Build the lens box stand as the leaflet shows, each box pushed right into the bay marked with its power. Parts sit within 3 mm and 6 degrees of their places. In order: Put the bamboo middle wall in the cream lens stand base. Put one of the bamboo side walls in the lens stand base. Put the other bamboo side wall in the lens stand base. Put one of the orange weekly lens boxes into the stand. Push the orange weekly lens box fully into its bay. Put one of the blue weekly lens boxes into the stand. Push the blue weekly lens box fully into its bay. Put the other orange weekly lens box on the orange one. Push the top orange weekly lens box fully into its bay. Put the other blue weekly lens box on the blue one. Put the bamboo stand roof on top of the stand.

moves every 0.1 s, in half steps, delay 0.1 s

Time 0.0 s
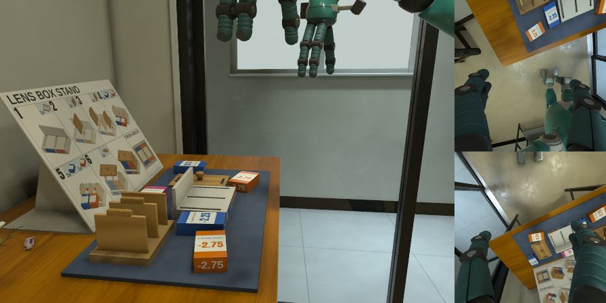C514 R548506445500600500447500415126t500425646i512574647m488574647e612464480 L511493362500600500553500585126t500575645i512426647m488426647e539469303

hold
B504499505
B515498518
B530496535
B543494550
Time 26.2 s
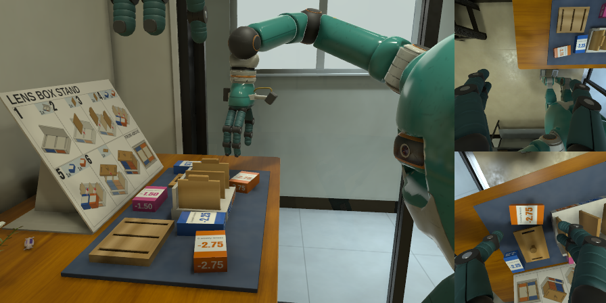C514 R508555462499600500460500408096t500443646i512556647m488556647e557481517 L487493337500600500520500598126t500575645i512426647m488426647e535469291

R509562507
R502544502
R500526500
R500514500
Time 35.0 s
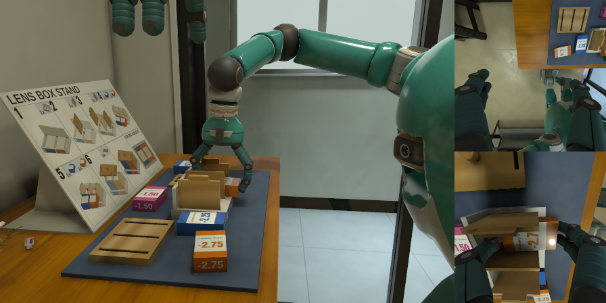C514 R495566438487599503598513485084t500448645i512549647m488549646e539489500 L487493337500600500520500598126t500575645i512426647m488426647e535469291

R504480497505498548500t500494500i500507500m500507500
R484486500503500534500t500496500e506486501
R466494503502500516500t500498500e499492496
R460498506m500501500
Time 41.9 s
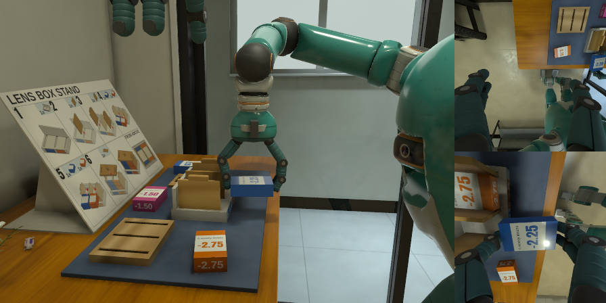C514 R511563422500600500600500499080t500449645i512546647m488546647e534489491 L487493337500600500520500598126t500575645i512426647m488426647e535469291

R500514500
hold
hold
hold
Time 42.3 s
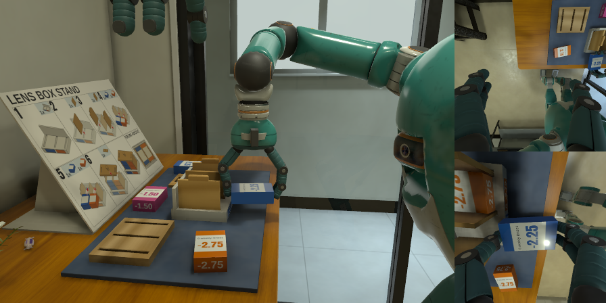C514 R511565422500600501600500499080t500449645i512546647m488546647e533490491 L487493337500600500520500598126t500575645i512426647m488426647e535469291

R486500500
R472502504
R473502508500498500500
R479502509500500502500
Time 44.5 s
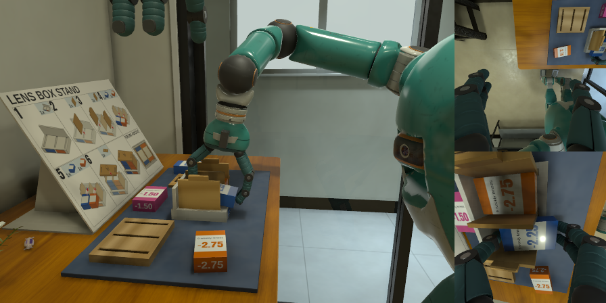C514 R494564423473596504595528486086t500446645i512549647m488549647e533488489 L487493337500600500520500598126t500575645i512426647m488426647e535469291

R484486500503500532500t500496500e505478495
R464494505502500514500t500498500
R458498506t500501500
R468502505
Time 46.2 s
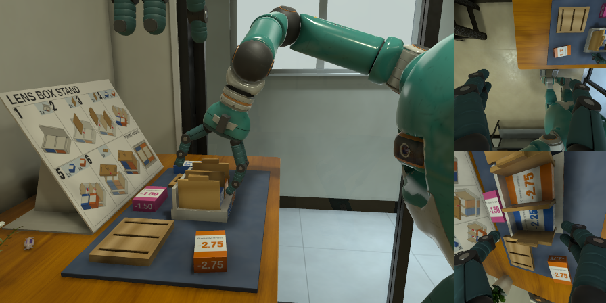C514 R488554417466593512587536468100t500441645i512558647m488558646e531482476 L487493337500600500520500598126t500575645i512426647m488426647e535469291

R504498410486582478500e479516388
R504502410483584480500e487524405
R505510412479584485500e491530418
R505516414478582487500e493534430
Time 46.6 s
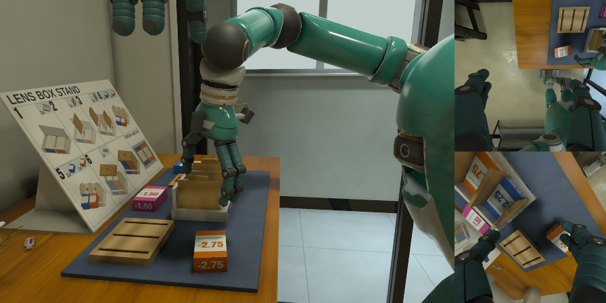C514 R490554398490598515556518419100t500441645i512558647m488558646e527487454 L487493337500600500520500598126t500575645i512426647m488426647e535470291

R506532420476576492500e497532452
R506548432479564495500
R501550457488542498500
R499540482494520501500
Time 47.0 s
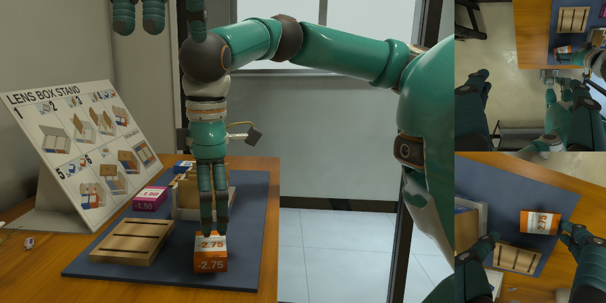C514 R492562382501600502509502400100t500441645i512558647m488558646e527494445 L487493337500600500520500598126t500575645i512426647m488426647e535469291

R499522496
hold
R500500500
hold
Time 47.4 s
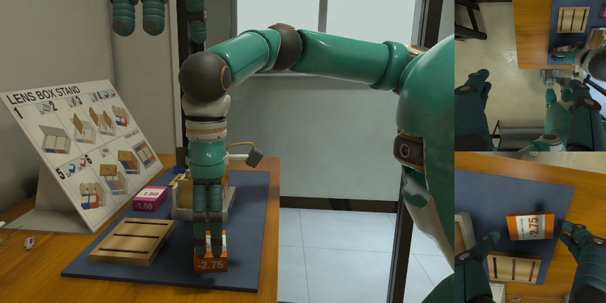C514 R492566381500600501504501400100t500441645i512558647m488558646e526496446 L487493337500600500520500598126t500575645i512426647m488426647e535469291

R500504500t500505500i500496500m500495500
R502516500t500506500i500495500
R504530501500498500500m500495500
R502534502i500495500m500495500
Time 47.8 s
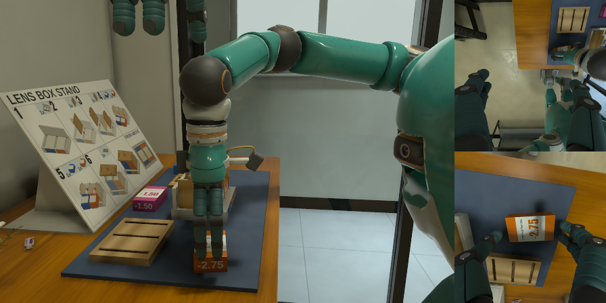C514 R492569381500600501505501400091t500446645i512554647m488554646e526498446 L487493337500600500520500598126t500575645i512426647m488426647e535469291

R500528500i500495500m500495500
R500518500t500501500i500495500m500495500
Rt500502500i500495500m500495500
R500500500t500503500i500495500m500495500
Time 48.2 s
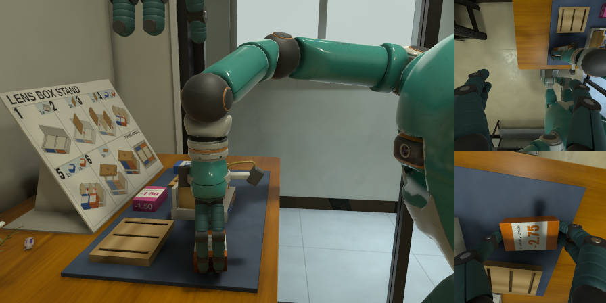C514 R492573381500600501505501400084t500447645i512549647m488549646e525500446 L487493337500600500520500598126t500575645i512426647m488426647e535469291

Rt500504500i500495500m500495500
Rt500500501i500499500m500499500
Rt500504500i500498500m500497500
Rt500508500i500495500m500495500
Rt500509500m500494500
Rt500510500i500492500m500492500
hold
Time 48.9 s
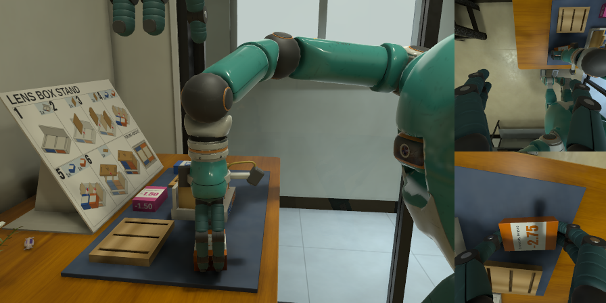C514 R492573381500600501505501400080t500449645i512547647m488547646e526500446 L487493337500600500520500598126t500575645i512426647m488426647e535469291

R500496500m500492500
R500474500
R501446504500498500500e505464507 Le500500500
R507416517500488500500e508444525
R514400536500476500500e509436547
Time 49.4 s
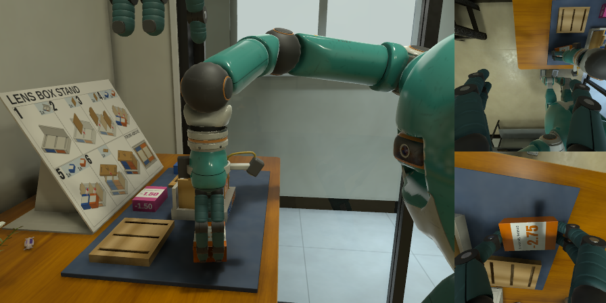C514 R492565381500600501507501400080t500449645i512546647m488546646e526493448 L487493337500600500520500598126t500575645i512426647m488426647e535469291

R527414567500456500500
R537442593500438500500
R543472611500428498500
R547494618500422498500e522494628
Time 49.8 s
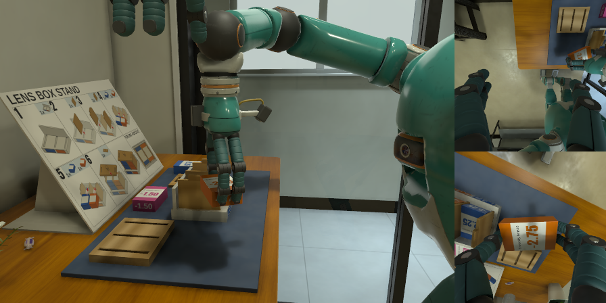C514 R498549397499600500542500409080t500449645i512546647m488546646e528485469 L487493337500600500520500598126t500575645i512426647m488426647e535469291

R549504622502420500500
R549508620502420500500
R543518609502426498500
R537528593502436498500e540520587
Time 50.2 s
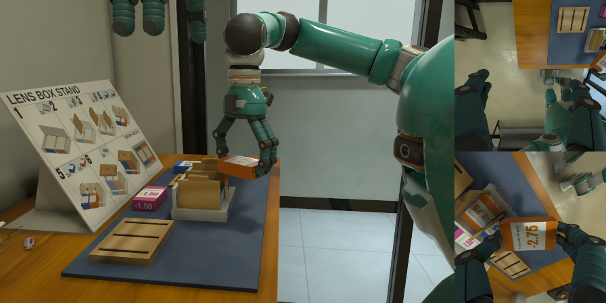C514 R509550422499600500585501447080t500449645i512546647m488546646e536487495 L487493337500600500520500598126t500575645i512426647m488426647e535469291

R526536563502458500500e529516558
R515536532502478500500
R504526510
R500516502
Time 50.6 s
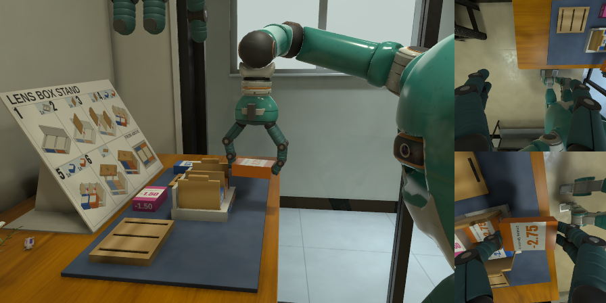C514 R514557434499600500596501472080t500449645i512546647m488546646e540491503 L487493337500600500520500598126t500575645i512426647m488426647e535469291

hold
hold
hold
R484502502
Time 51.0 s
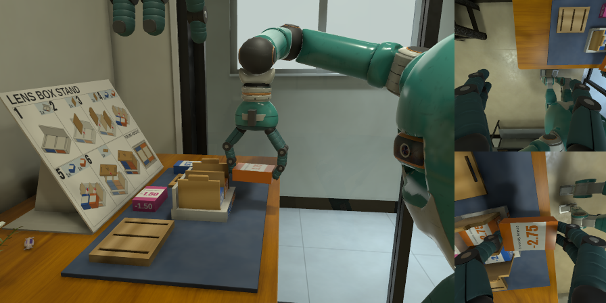C514 R513558434499600501596501472080t500449645i512546647m488546646e540491503 L487493337500600500520500598126t500575645i512426647m488426647e535469291

R470504505
R472504500502500498500
R477504497502498500500
R472504504500492500500
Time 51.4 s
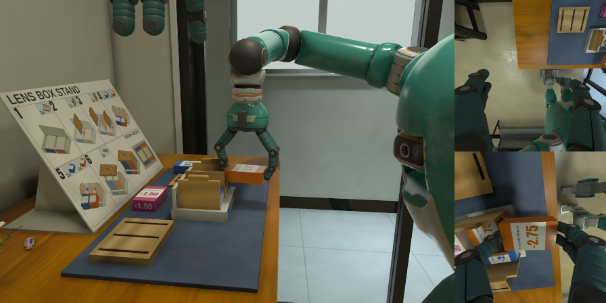C514 R508559434500600502596500473080t500449645i512546647m488546646e538492501 L487493337500600500520500598126t500575645i512426647m488426647e535469291

R462504514500486500500
R450504518500482500500
R444504517500482502500e493508491
R457508511500488502500e495504493
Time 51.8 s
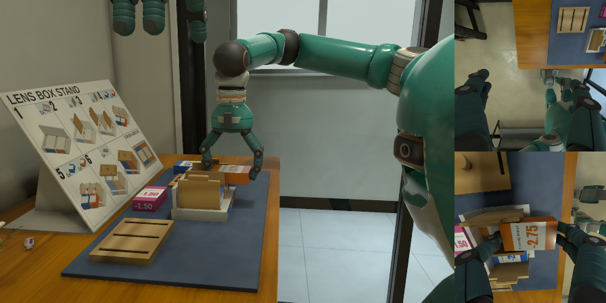C514 R498560437500600501599500484080t500449645i512546647m488546646e537495500 L487493337500600500520500598126t500575645i512426647m488426647e535469291

R476510504
R490508502500500500500
hold
hold
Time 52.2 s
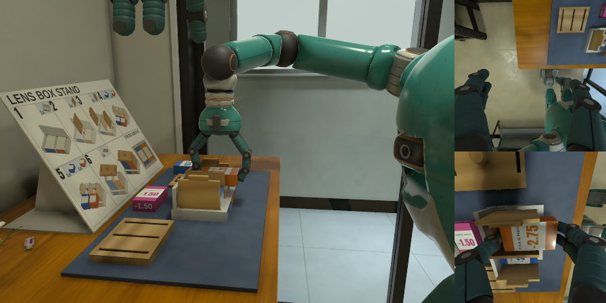C514 R495561438500600501599500486080t500449645i512546647m488546646e536495499 L487493337500600500520500598126t500575645i512426647m488426647e535470291

R500500500500500502500t500507500i500495500m500494500
R500498500501500504500t500502500i500498500m500498500
R504492499500500514500t500499500i500501500m500501500
R506486497502500526500t500498500i500502500m500502500
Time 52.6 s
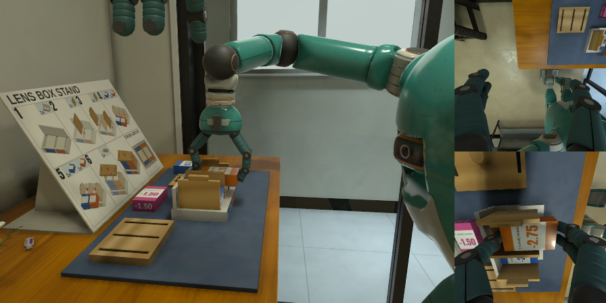C514 R495561438495600501599505486081t500448645i512547647m488547646e537495500 L487493337500600500520500598126t500575645i512426647m488426647e535470291

R504484497505502532500t500497500i500504500m500504500
R496486501505502530500t500496500i500505500m500504500
R480492503503500520500t500494500i500507500m500508500
R464496505502500510500t500497500i500506500
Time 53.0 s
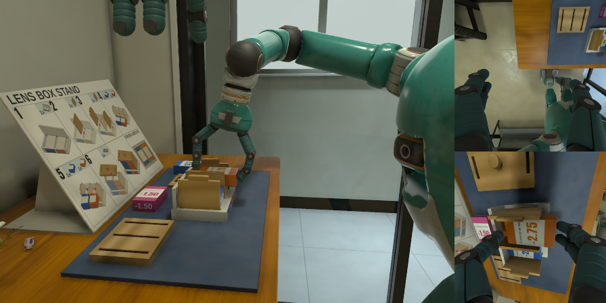C514 R493558438475597504596525486091t500444645i512552647m488552647e539492503 L487493337500600500520500598126t500575645i512426647m488426647e535470291

R462500506
R470500505e495498491
R482500503
R492500501
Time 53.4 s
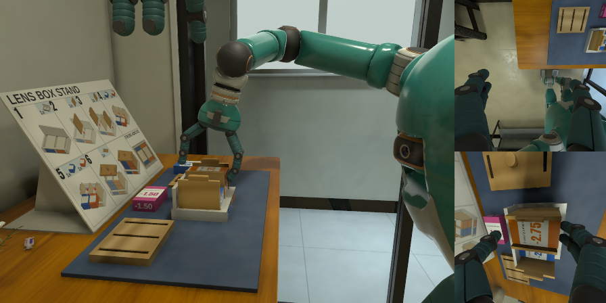C514 R487558439474596505595526486096t500443645i512556647m488556647e538492501 L487493337500600500520500598126t500575645i512426647m488426647e535469291

hold
R498500500
Rm500499500
hold
R502498500t500498500i500501500m500501500
R510482498
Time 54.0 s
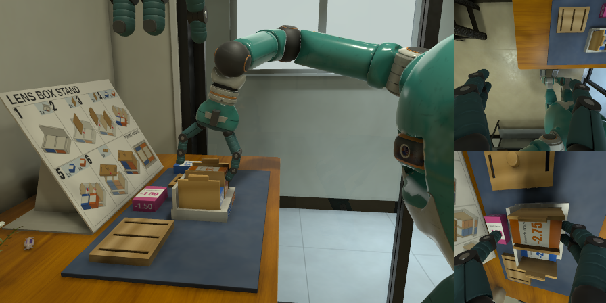C514 R487558439474596505595526486097t500443645i512557647m488557646e538492501 L487493337500600500520500598126t500575645i512426647m488426647e535469291

R516464500
R509456517500500498500
R492460540499500494500
R475480573498500490500
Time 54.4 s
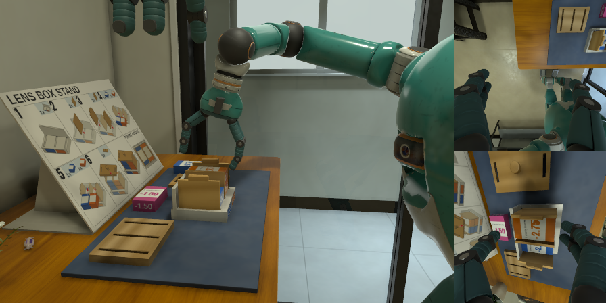C514 R488549443476597504596525486099t500441645i512557647m488558646e541489504 L487493337500600500520500598126t500575645i512426647m488426647e535469291

R467506600498500486500e526510538
R463526615497500482500e524518537
R461534615497500482500
R461536613498500484500
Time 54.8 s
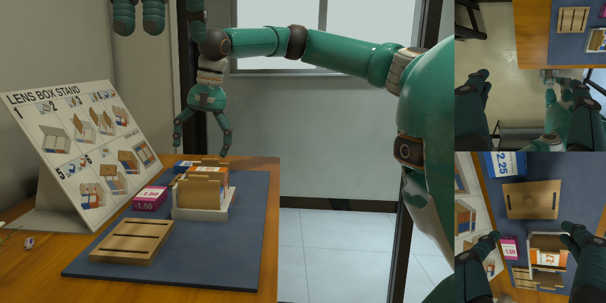C514 R480553465487599502598513485099t500441645i512557647m488558646e546492511 L487493337500600500520500598126t500575645i512426647m488426647e535469291

R463538613498500484500
R466540604498498486500
R471540589500498488500
R479536562501500492500
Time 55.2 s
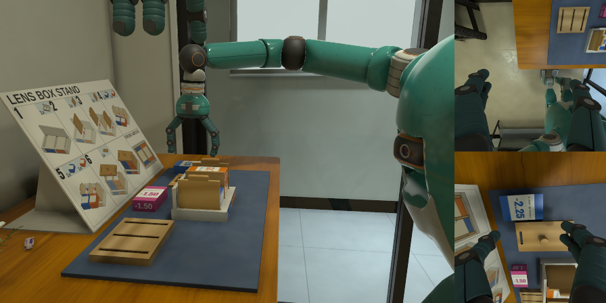C514 R473561487498600500599502486099t500441645i512557647m488558646e545500512 L487493337500600500520500598126t500575645i512426647m488426647e535469291

R487530536e491510493
R494518515
R499506504500500500500
hold
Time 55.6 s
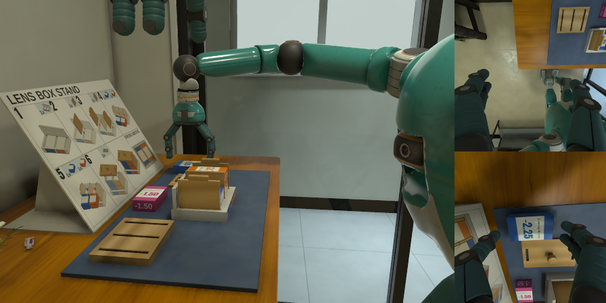C514 R472566492500600500599500486099t500441645i512557647m488558646e544501511 L487493337500600500520500598126t500575645i512426647m488426647e535469291

hold
R500514498t500505500i500496500m500495500
R500530498500498502500t500506500i500495500
R500536498i500495500m500494500
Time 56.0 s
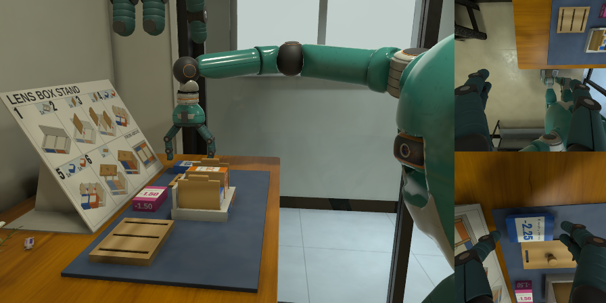C514 R472569492500600500599500486093t500444645i512555647m488555646e544503512 L487493337500600500520500598126t500575645i512426647m488426647e535469291

R500528500i500495500m500494500
R500516500i500495500m500494500
Rt500501500i500495500m500494500
Rt500503500i500495500m500494500
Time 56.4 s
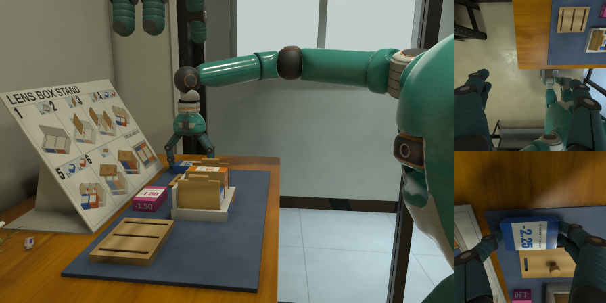C514 R472573492499600500599500487085t500447645i512549647m488548646e544505512 L487493337500600500520500598126t500575645i512426647m488426647e535469291

R500500500t500504500i500495500m500494500
Rt500499500i500495500m500499500
Rt500502500i500499500m500499500
Rt500506500i500497500m500496500
Rt500510500i500495500m500494500
Rm500493500
Rt500510500i500493500m500491500
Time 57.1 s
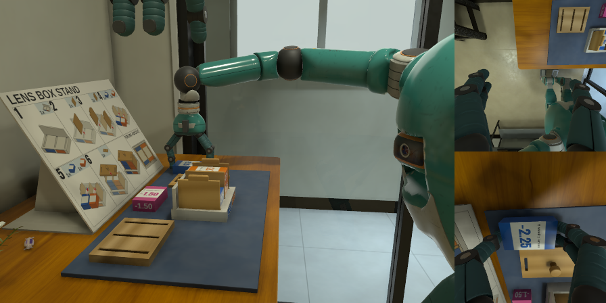C514 R472573492499600500599501487080t500449645i512546647m488546646e544505512 L487493337500600500520500598126t500575645i512426647m488426647e535469291

R500496500i500492500
R500476500
R500450498500504500500i500493500m500492500
R506420487500516500500
R516402473500532500500e510446498
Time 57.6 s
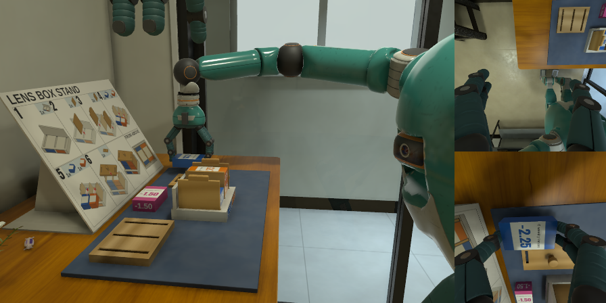C514 R472563491499600500598501482080t500449645i512546647m488545646e544501512 L487493337500600500520500598126t500575645i512426647m488426647e535469291

R527412453500554500500
R537436438500574500500
R542464429500584498500
R542482429500588498500e506476497
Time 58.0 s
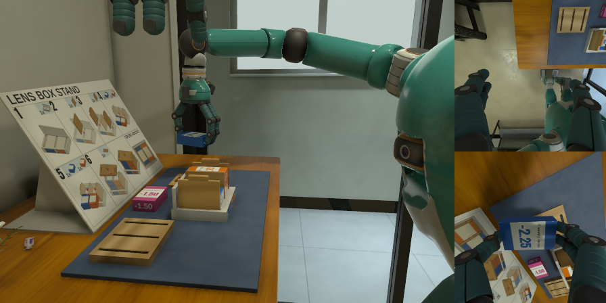C514 R479548479499600500578501437080t500449645i512546647m488545646e547492512 L487493337500600500520500598126t500575645i512426647m488426647e535470291

R542492429500588498500e503476493
R544496429498588500500e501476492
R544500429498588500500
R542498429498590500500
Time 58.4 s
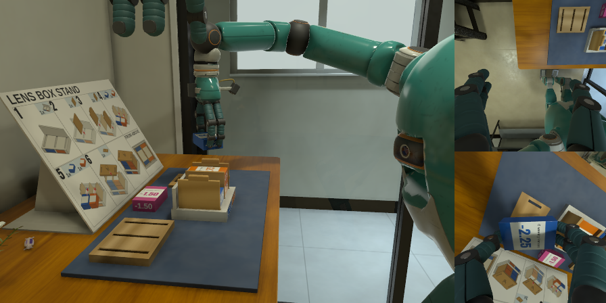C514 R489547464499600501525501403080t500449645i512546647m488545646e547487511 L487493337500600500520500598126t500575645i512426647m488426647e535469291

R541500427498588498500
R541498427498588498500e490478477
R544496429498588500500e492472475
R544496429500588500500e489474471
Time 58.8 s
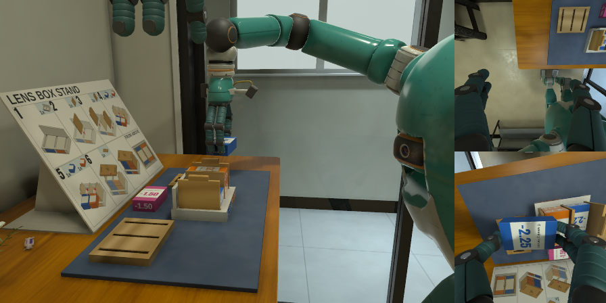C514 R498547448500600500461500408080t500449645i512546647m488545646e545482506 L487493337500600500520500598126t500575645i512426647m488426647e535469291

R542498429500588500500e487476468
R542500429498588500500e486474462
R544504429498588500500e488472459
R544510429498588500500e485476456
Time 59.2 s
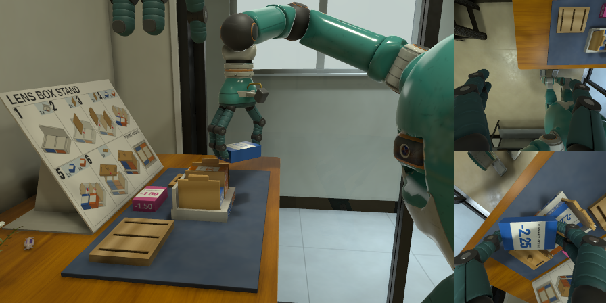C514 R507547433499600500414499450080t500449645i512546647m488545646e542477498 L487493337500600500520500598126t500575645i512426647m488426647e535469291

R540526433498582500500e481486452
R534540442498572498500e479496457
R523546464500548498500e483502468
R510540484500522500500
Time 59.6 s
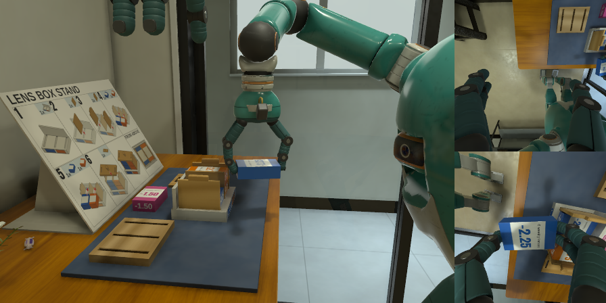C514 R514553422500600500400500495080t500449645i512546647m488545646e539475490 L487493337500600500520500598126t500575645i512426647m488426647e535469291

R503526495
R500514500
R500506500
hold
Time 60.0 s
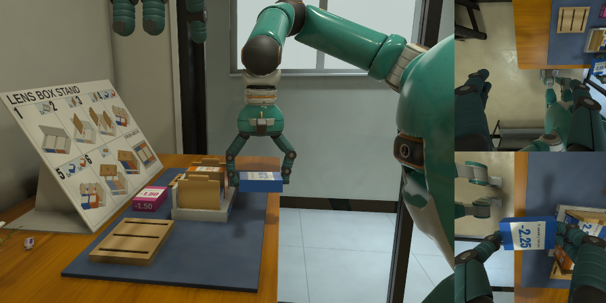C514 R514559420499600500400499500080t500449645i512546647m488545646e537477488 L487493337500600500520500598126t500575645i512426647m488426647e535469291

hold
hold
R486498504500500498500
R473496508497498496500
R465498507
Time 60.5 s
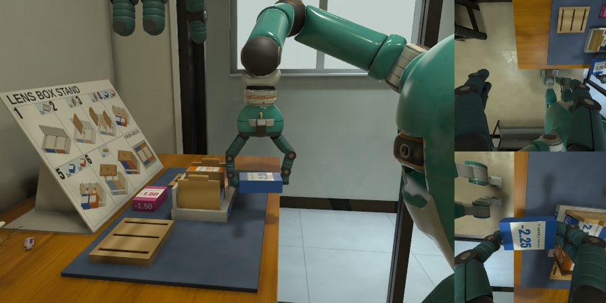C514 R513558421500600500400500500080t500449645i512546647m488545646e537478488 L487493337500600500520500598126t500575645i512426647m488426647e535469291

R460500506500500498500
R468502505
R477502508
R472502504500508502500
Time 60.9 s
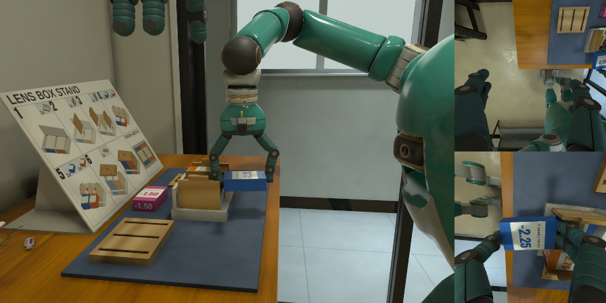C514 R506558422502600500400502499080t500449645i512546647m488545646e536480488 L487493337500600500520500598126t500575645i512426647m488426647e535469291

R460502500500516502500
R449506500500518500500e489508479
R445508500500518500500e489510479
R460508502e489510481
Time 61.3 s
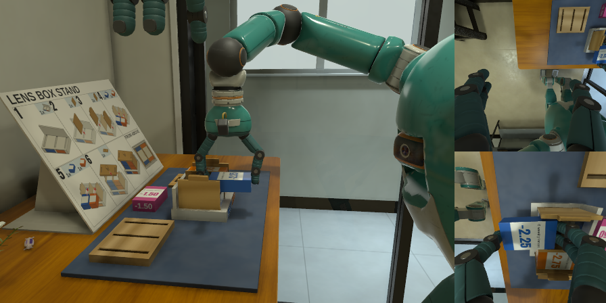C514 R496559423501600499401502510080t500449645i512546647m488545646e533482484 L487493337500600500520500598126t500575645i512426647m488426647e535469291

R478510501
hold
R498504500
hold
